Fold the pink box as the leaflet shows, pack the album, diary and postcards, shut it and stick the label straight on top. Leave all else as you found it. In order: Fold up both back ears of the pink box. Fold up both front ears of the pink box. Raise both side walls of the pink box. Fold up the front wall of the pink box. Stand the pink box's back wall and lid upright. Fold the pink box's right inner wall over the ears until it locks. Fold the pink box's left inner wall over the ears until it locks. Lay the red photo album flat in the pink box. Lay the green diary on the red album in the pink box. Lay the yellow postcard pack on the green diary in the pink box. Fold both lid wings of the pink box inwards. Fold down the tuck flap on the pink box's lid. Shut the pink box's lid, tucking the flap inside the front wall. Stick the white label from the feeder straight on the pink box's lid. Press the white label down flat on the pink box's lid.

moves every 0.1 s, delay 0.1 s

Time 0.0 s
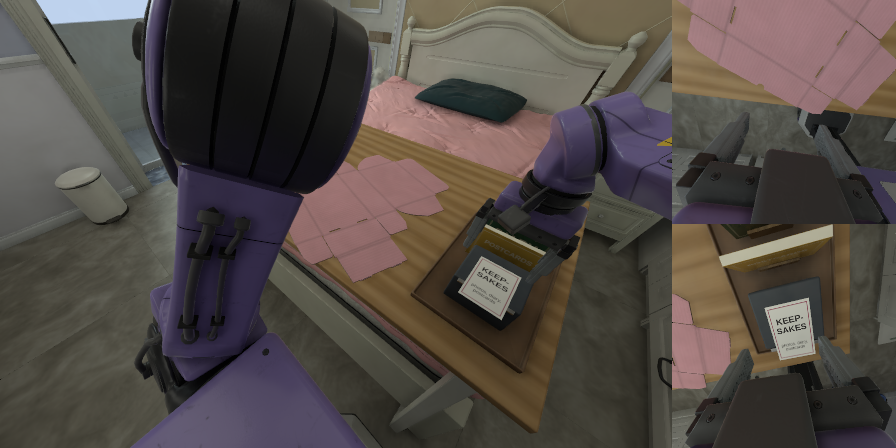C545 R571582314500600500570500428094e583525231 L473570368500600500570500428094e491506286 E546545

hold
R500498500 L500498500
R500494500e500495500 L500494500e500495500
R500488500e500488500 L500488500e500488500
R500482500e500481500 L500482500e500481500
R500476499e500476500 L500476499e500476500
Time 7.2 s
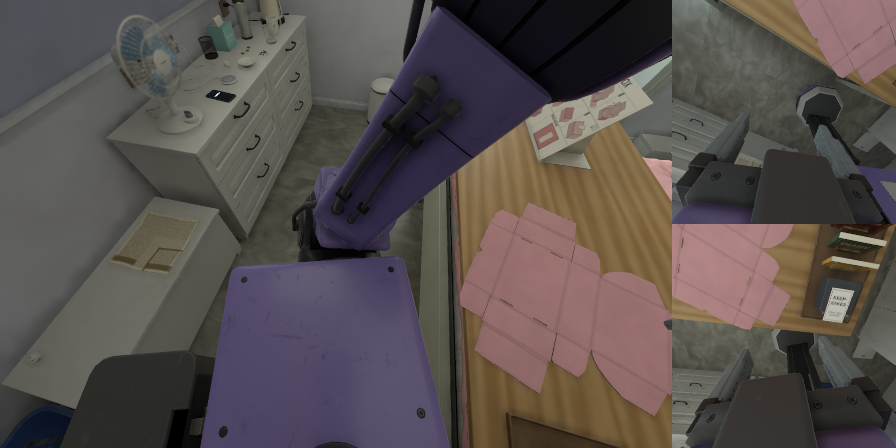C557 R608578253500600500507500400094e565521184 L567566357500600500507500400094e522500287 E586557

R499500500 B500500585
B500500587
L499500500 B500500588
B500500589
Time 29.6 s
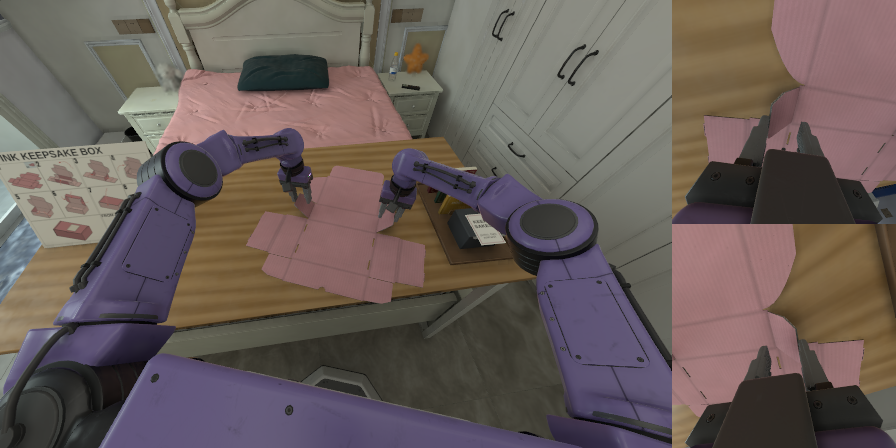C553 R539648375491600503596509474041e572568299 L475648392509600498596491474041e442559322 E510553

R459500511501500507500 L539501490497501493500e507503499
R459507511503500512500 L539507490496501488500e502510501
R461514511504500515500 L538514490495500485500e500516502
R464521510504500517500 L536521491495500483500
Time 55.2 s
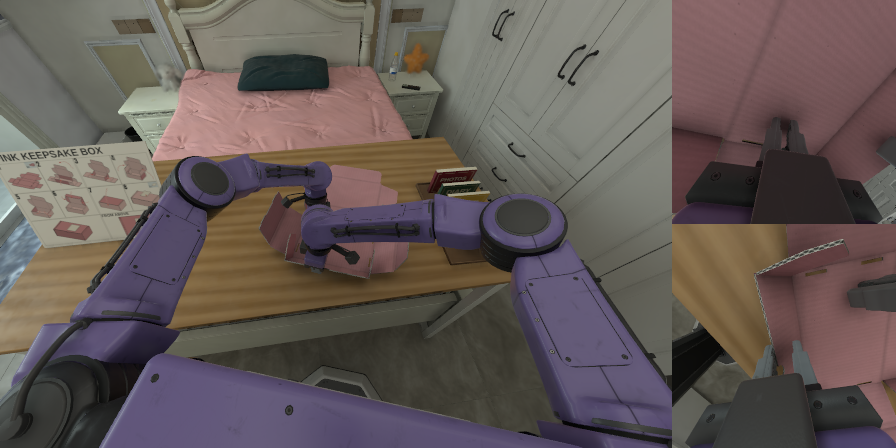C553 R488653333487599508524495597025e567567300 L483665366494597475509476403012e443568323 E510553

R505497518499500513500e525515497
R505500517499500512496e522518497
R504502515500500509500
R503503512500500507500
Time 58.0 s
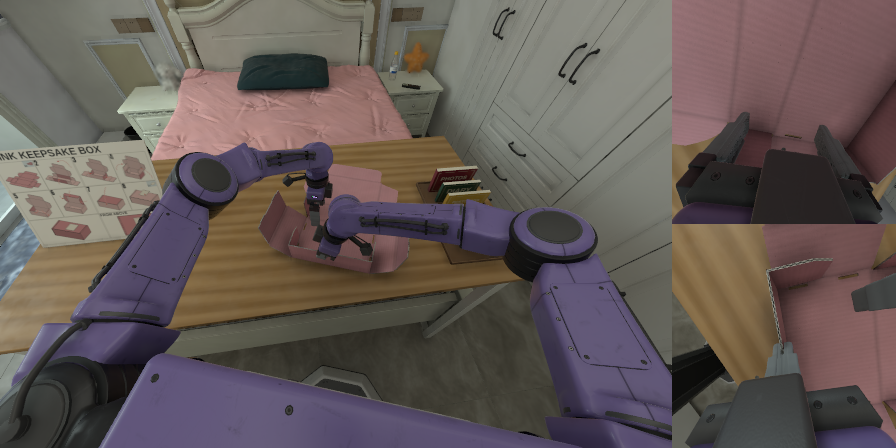C553 R489651338470595508523499597003e577572298 L486655386499600495483494402094e447568322 E510553

L479499530
L470502515
L469502506
L479502498
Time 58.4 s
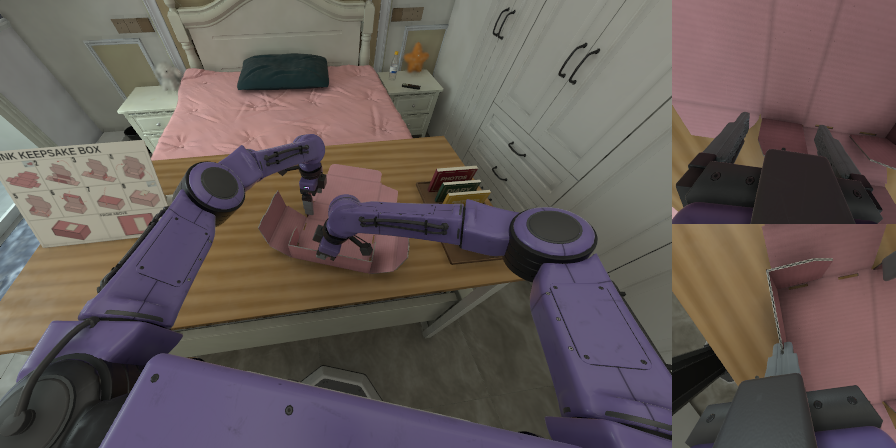C553 R490651338470595508523499597003e577572298 L479655393500600500476500403094e445570323 E510553

L487501490
L492496483e475479500
L494489479e473475499
L494484477
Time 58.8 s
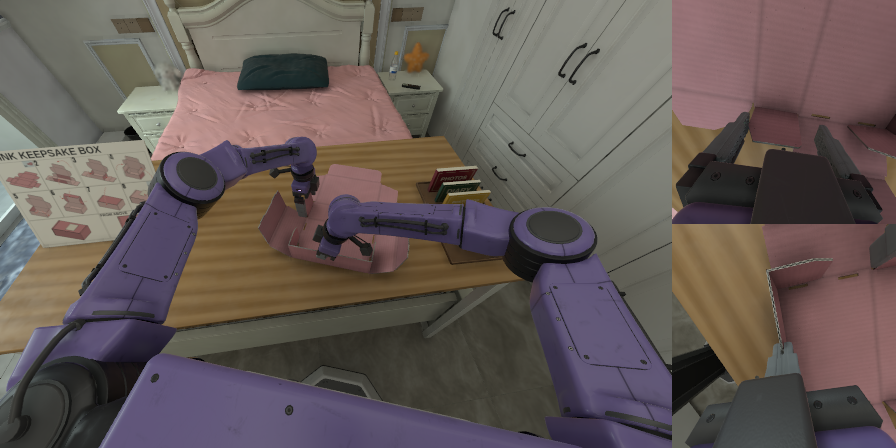C553 R489652338470595508523499597003e577573298 L475654389500600501477501403094e437564322 E510553

L494484474
R500505502 L494486472
L494489470
L494493468
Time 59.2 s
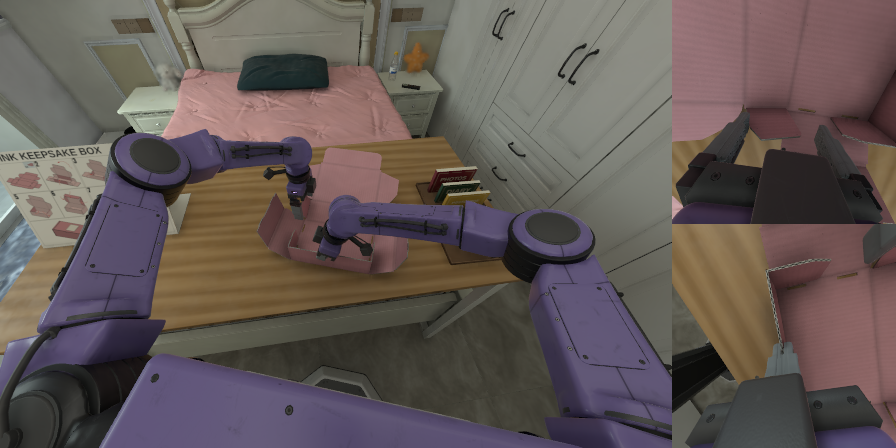C553 R489652338469595506521500598003e576573298 L473647381501600503477503403094e429555320 E510553

L493496467
L493500467
L493504467
L492509468
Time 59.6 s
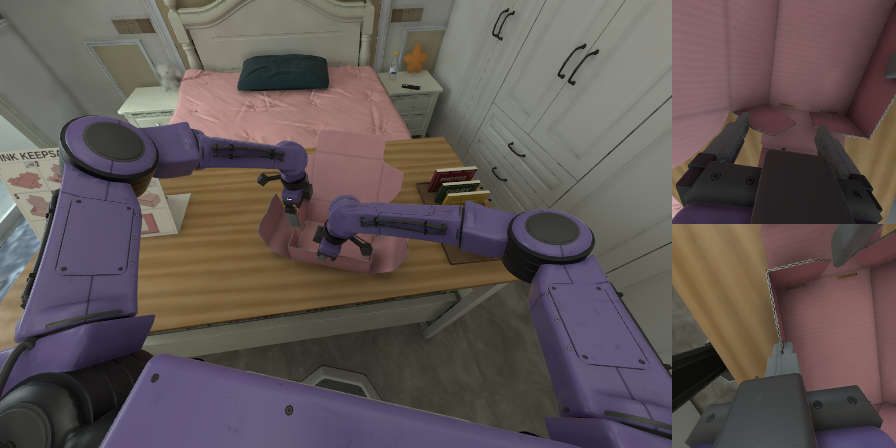C553 R489652338469595507521500598003e577573298 L472645372501600503477503403094e423548318 E510553

L492513470
L493513478e491501498
L495513487
hold
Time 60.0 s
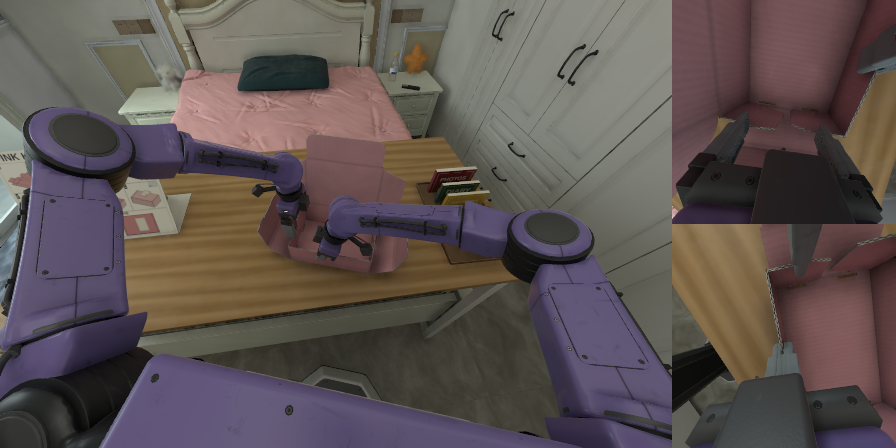C553 R489652338470595507521500598003e577573299 L470647364501600503477503403094e419545316 E510553

L498509500497500501470
L500508504
L500508507
L501506509
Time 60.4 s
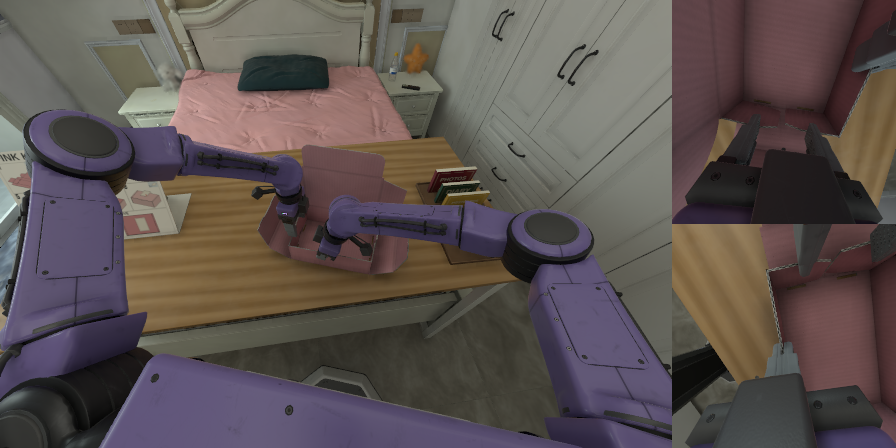C553 R489652339470595507523500597003e576573298 L470648364500600502476502403063e419546316 E510553

hold
hold
hold
hold
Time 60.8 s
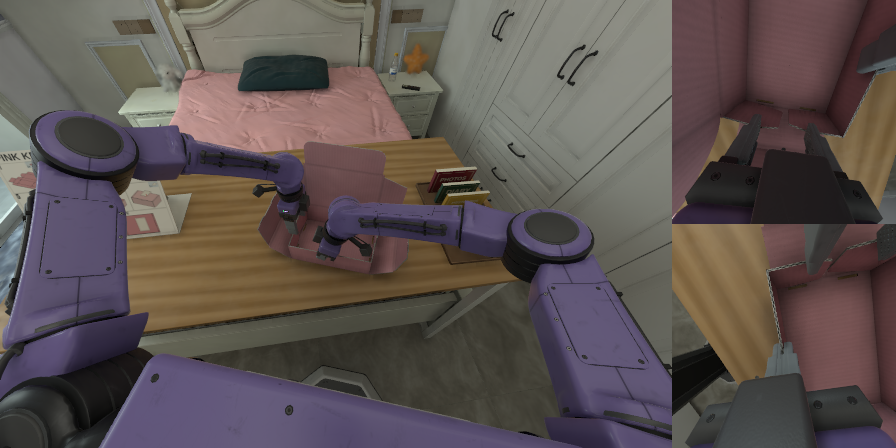C553 R489652339470595508523499597003e576573299 L470647366500600502477502403063e420546317 E510553

hold
hold
R500502503500500500500
hold
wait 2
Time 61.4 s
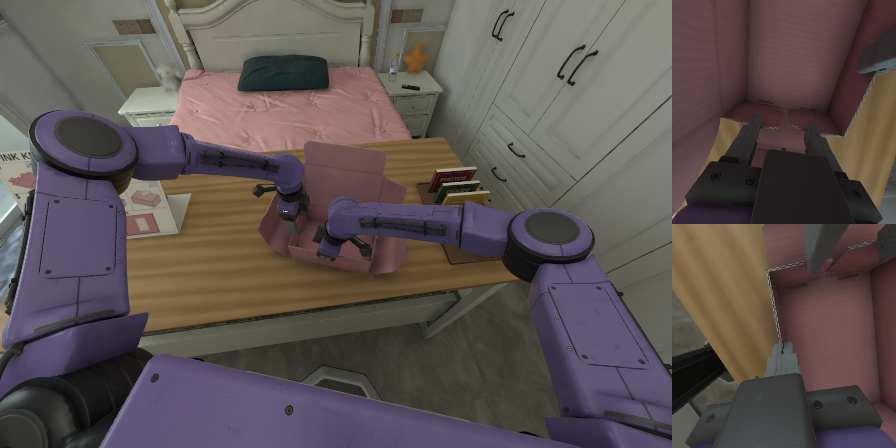C553 R489652339470595508523499597003e576573299 L470647365500600502477502403063e420546317 E510553

hold
hold
R500502502
hold
R500502502499500500527
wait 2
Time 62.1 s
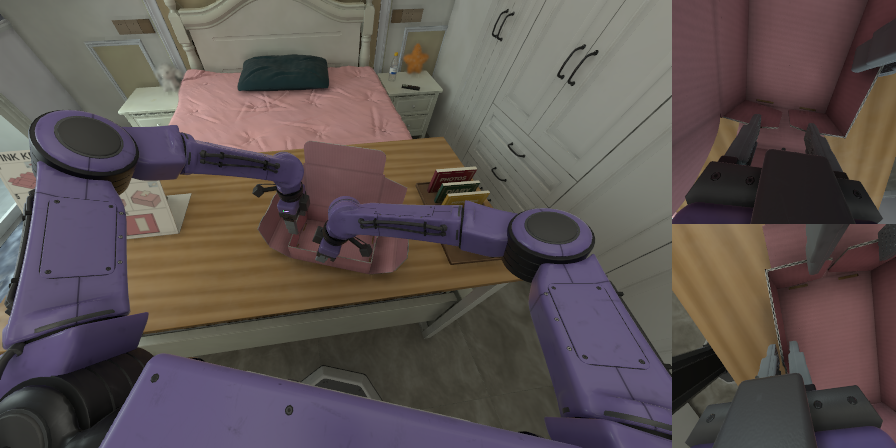C553 R489652339470595508523499597030e576573299 L470647365500600502477502403063e420546316 E510553

R500500502500500500500
R500496502499502499500
R503481505496508497500
R507466508494515495500
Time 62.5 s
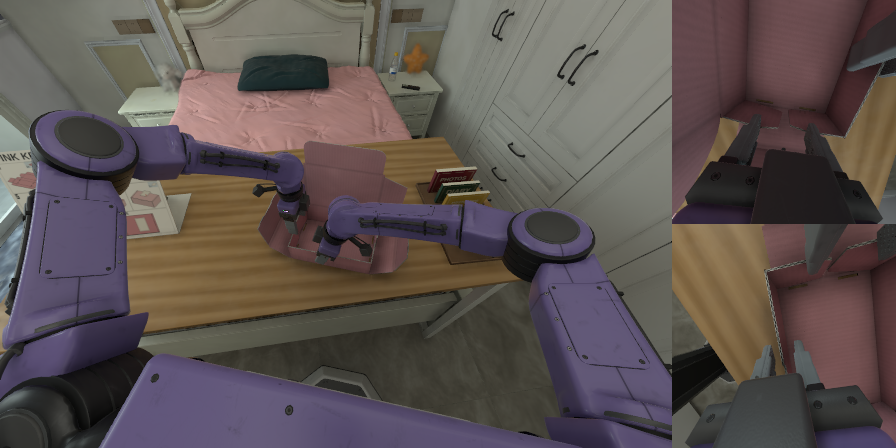C553 R490649339472596507527500596030e576571299 L470647365500600502477502403063e420546316 E510553

R517462510493519495500e503472499
R527467510493521496500
R536476510493522498500
R541481509493523500500
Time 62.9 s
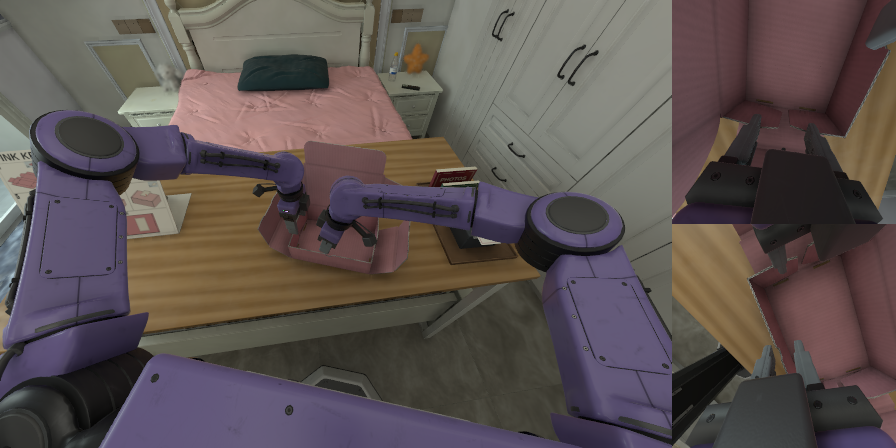C553 R497639341477597507546505588030e579562298 L470647365500600502477502403063e420546317 E510553

R543483509494523500500
R544484509494522500500e528484488
R544484508494522499500e528487487
R544485507494522500500
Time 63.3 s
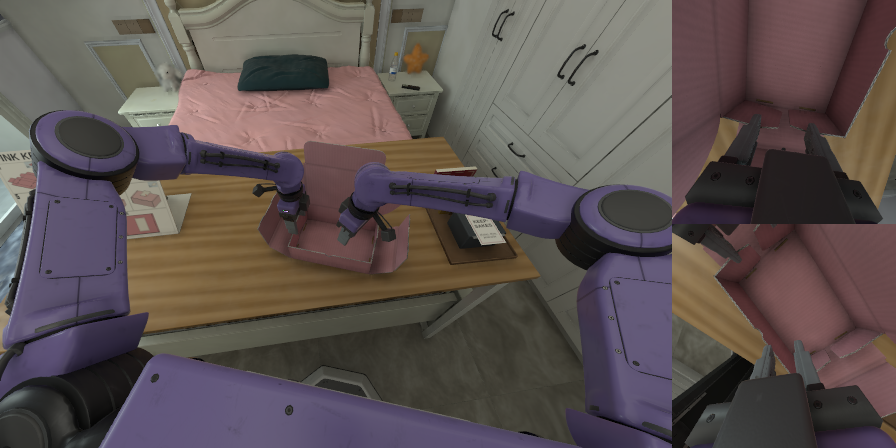C553 R511633343479597506568510573030e589557294 L470647365500600502477502403063e420546317 E510553

R545484505494523500500
R547484501494523501530
R550483496494523502500e536487475
R552483491494522503500e541490469
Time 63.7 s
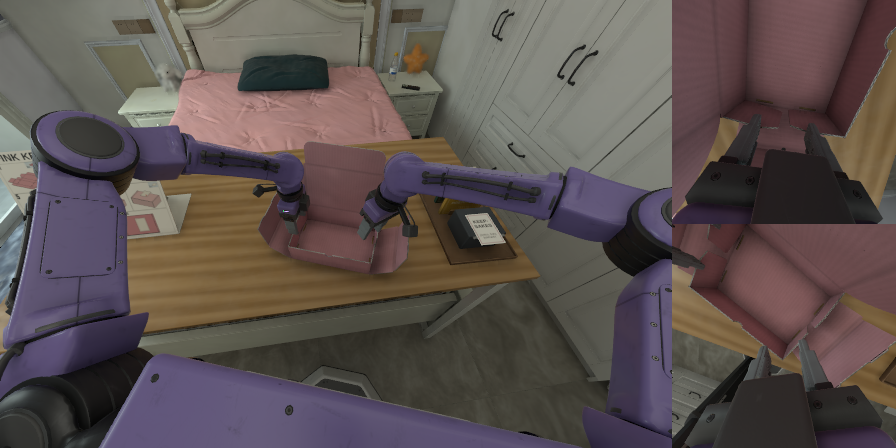C553 R528627343479598506586516549060e599552287 L470648365500600502477502403063e420546317 E510553

R553485487494522504500e541492466
R552488486494522504520e539494464
R546497487494522504500e534499467
R540507489494521505500
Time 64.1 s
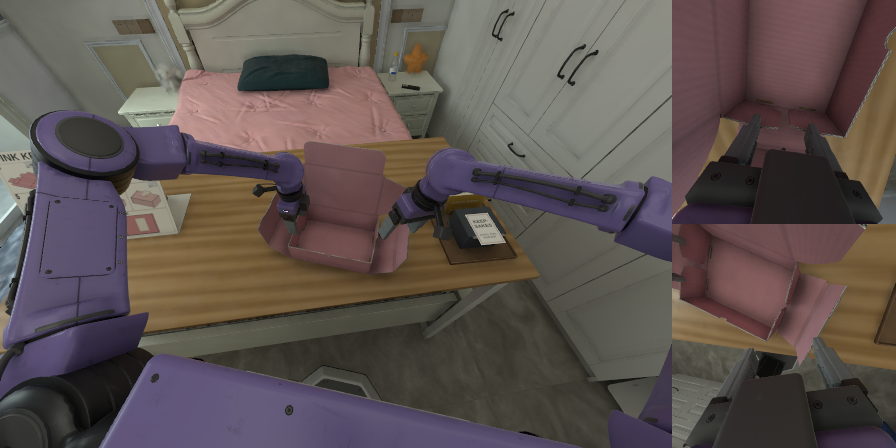C553 R543622338476597506593522528080e612550276 L470647365500600502477502403063e420546317 E510553

R535515490494521506500
R533518491494521506500
R532519491494521506500
R532521491494521506500
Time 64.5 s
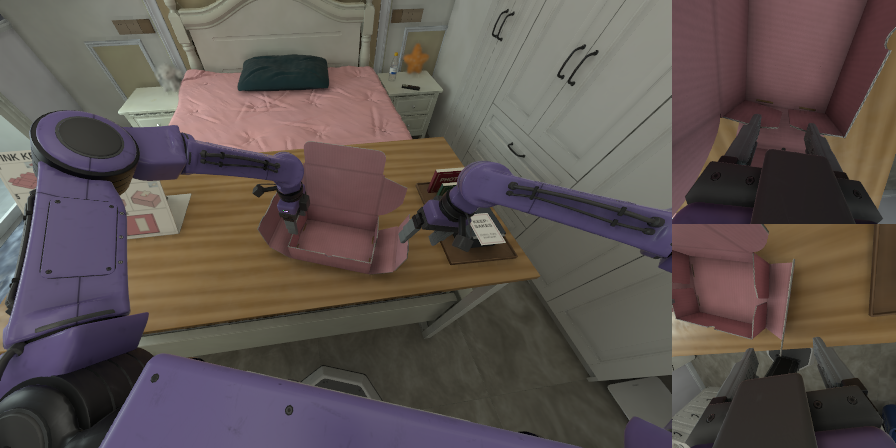C553 R554627334470595507595529503080e620553267 L470648365500600502477502403063e420546317 E510553

R531524491494521507500
R528530492495519509500e517520477
R518542495497513511500e514527483
R509550499500507512500e510532490
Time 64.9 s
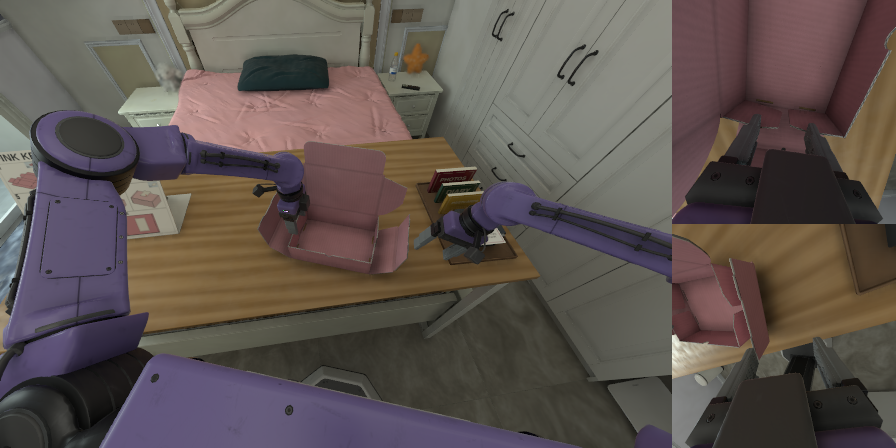C553 R564638331461592509590540480080e625558260 L470647365500600502477502403063e420546317 E510553

R503540501501503509500e505523496
R501523502
hold
hold
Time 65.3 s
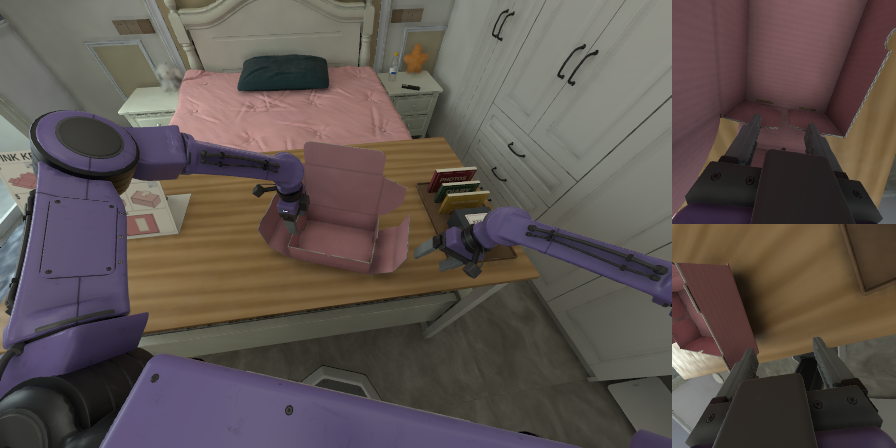C553 R564646331456589511587546479080e627564259 L470647365500600502477502403063e420546317 E510553

hold
hold
hold
R499501503
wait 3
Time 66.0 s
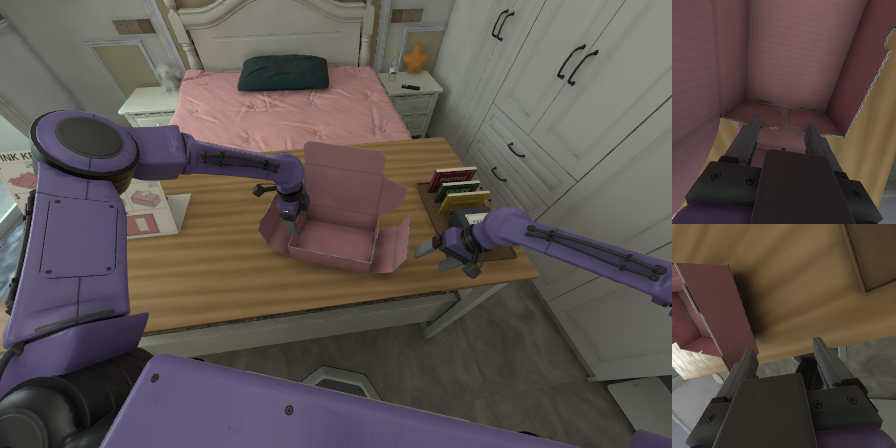C553 R564646331456589511587545479080e627564259 L470647365500600502477502403063e420546316 E510553

R498501503
R487500505
R475499507
R464497509501499504500
R459494511502500508497
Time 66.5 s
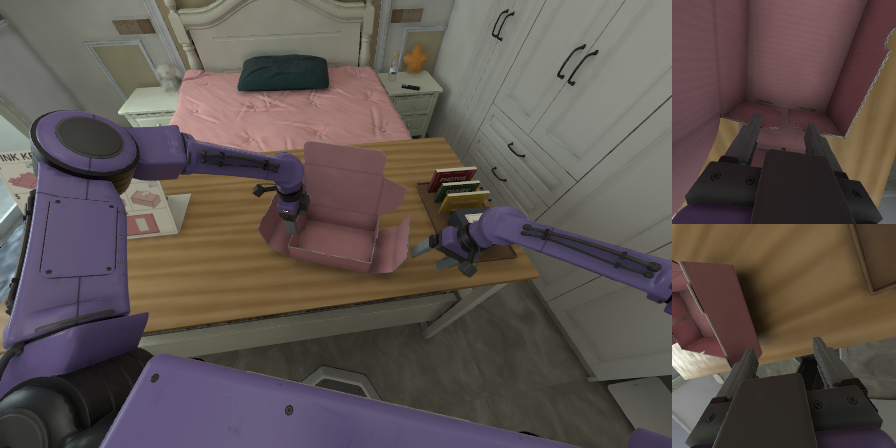C553 R560646332456589511587546479080e624563263 L470647365500600502477502403063e420546317 E510553

R457491512503500513500e493510513
R456490512503500516495e495516510
R456493512504500518500
R456498512504500519497
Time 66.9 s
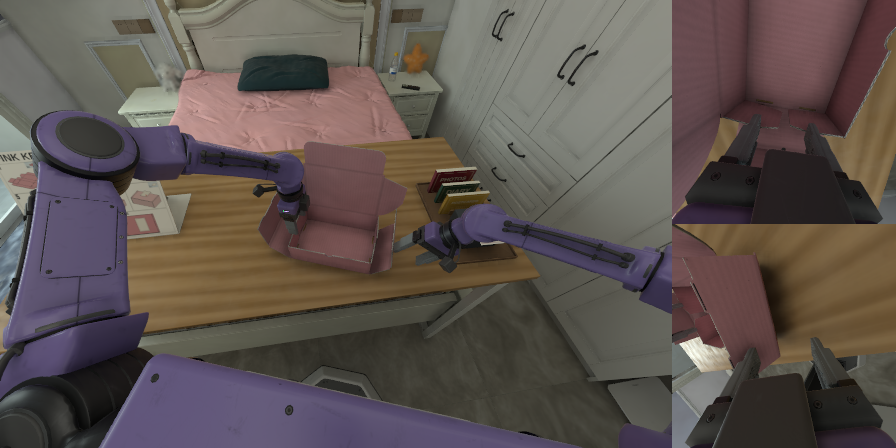C553 R546643335444582513579558481073e622567267 L470648365500600502477502403063e420546317 E510553

R456502512504500518500
R456505512504500517504
R458510511503500513500
R462515510501500507506
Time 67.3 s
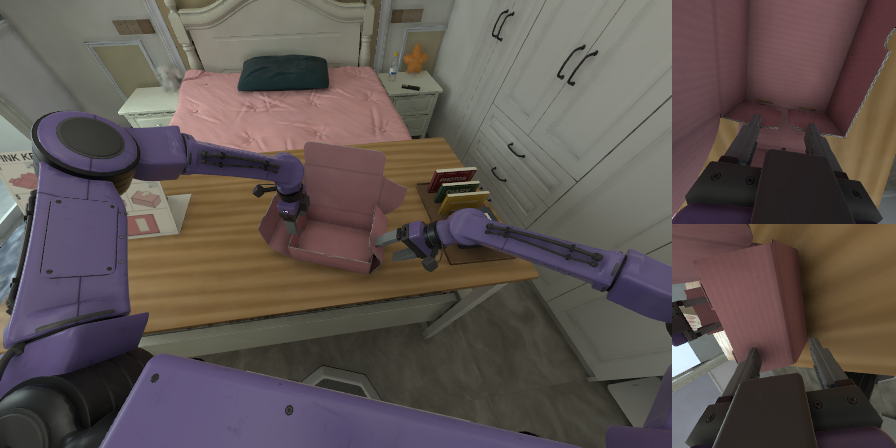C553 R531643339429568517566573485074e619575271 L470648365500600502477502403063e420546317 E510553

R471520509496500499500
R480521508491500492494
R490519507488499486500e472488529
R496515506486499483490e471482528
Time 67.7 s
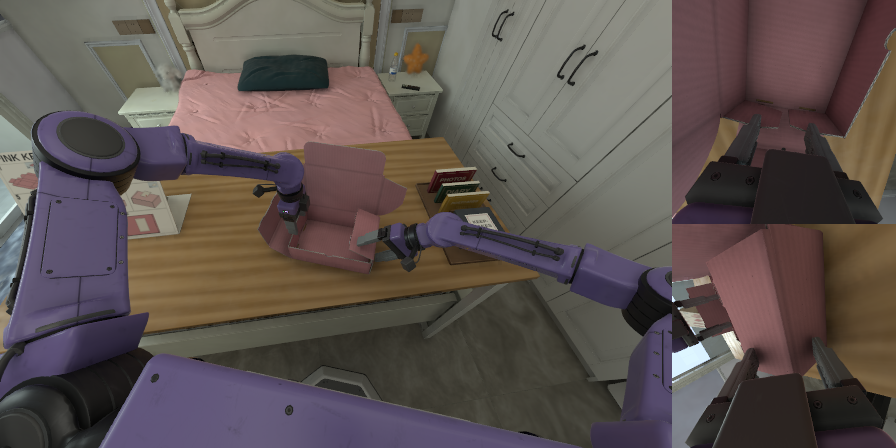C553 R522650341431571512569570480072e611575280 L470648366500600502477502403063e420547317 E510553

R498513504485498482500
R499512503485498482490
R500512503485497482490
R500511502485496483494
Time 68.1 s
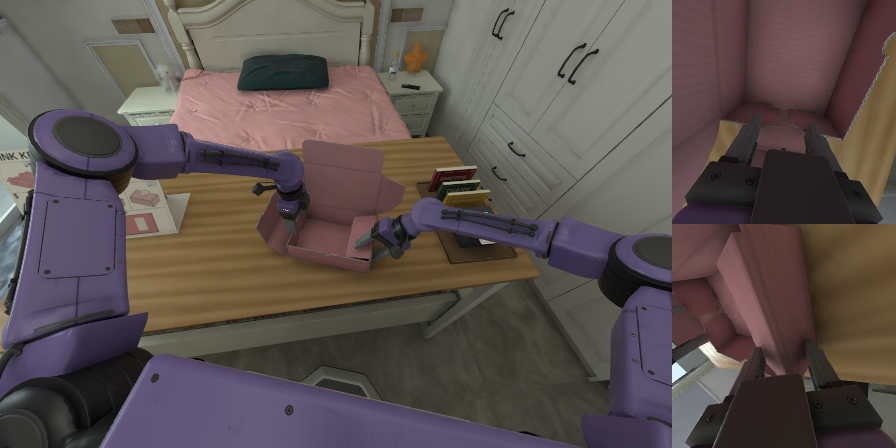C553 R521651342444583499580553472056e601568288 L470646365500600501477501403063e420546316 E510553

R502512501485495483496
R501513501486495483492
R503513500486494483493
R502513500486494483490
